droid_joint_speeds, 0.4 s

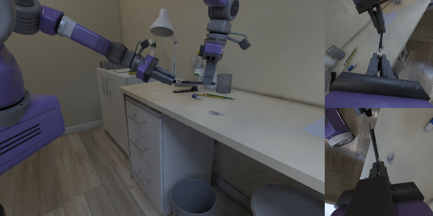R joints 44 41 7 65 -15 65 -110, 448 -524 138, 4 14 -99, 97 -25 0, 8. L joints -22 86 26 59 42 22 40, 479 -388 135, 4 -90 -43, -84 20 -51, 12. Torso joints 200. Camera -186 -485 257, 93 18 -33, 19 -98 -2

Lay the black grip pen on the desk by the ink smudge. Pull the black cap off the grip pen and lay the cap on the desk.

[0.00, 0.00, 0.00, 0.00, 0.00, 0.00, 0.00, 1.00, 0.07, -0.04, 0.02, 0.08, 0.00, -0.01, -0.05, 1.00, 0.000]
